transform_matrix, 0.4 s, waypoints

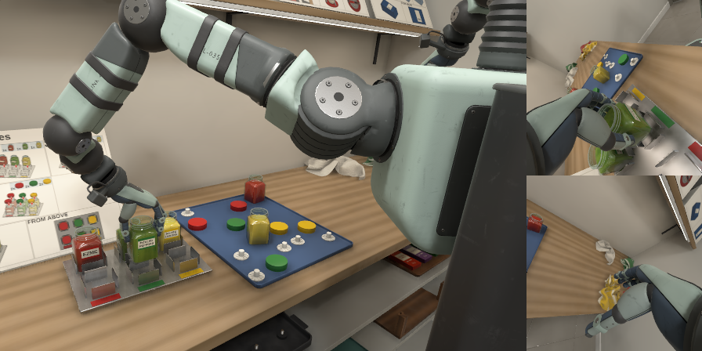R 462 -103 396, 0 0 -100, 100 0 0, 81, tips 13 -10 103, 18 89 104, 3 90 105, -11 90 102. L 254 523 106, 0 0 -100, -55 84 0, 48, tips 12 -8 105, 17 -69 106, 3 -69 105, -11 -70 102. Base. Camera -428 333 485, 94 -6 -33, -4 -100 7
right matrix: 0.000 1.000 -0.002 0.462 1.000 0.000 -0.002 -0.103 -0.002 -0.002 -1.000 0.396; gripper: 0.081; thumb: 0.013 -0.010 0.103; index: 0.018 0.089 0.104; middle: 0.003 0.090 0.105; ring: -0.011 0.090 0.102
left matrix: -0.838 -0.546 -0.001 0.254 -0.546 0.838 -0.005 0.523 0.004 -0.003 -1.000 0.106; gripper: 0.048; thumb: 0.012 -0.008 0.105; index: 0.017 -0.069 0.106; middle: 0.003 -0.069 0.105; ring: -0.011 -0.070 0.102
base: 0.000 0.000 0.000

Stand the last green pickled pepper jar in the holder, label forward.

right matrix: 0.000 1.000 -0.001 0.462 1.000 0.000 -0.002 -0.103 -0.002 -0.001 -1.000 0.396
left matrix: -0.837 -0.547 -0.001 0.252 -0.547 0.837 -0.004 0.523 0.003 -0.003 -1.000 0.101; gripper: 0.033; thumb: 0.013 -0.043 0.096; index: 0.017 -0.049 0.102; middle: 0.004 -0.057 0.103; ring: -0.010 -0.065 0.102
